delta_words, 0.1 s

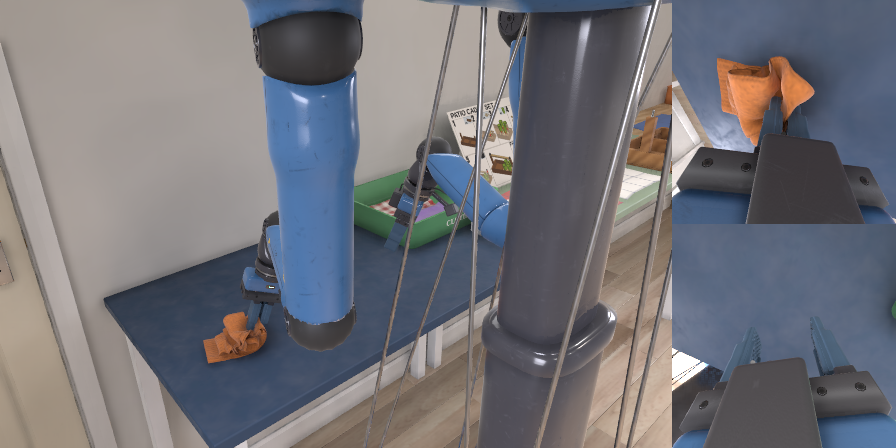R 116 532 1089, -36 93 10, 28 0 96, 60. L -192 627 892, -33 94 -10, 90 34 27, 9. Base. Camera 1477, -2 41 91, 100 4 0

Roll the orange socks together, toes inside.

L right 23 up 9 away 11 tipaway 2 tipright 6 close 4
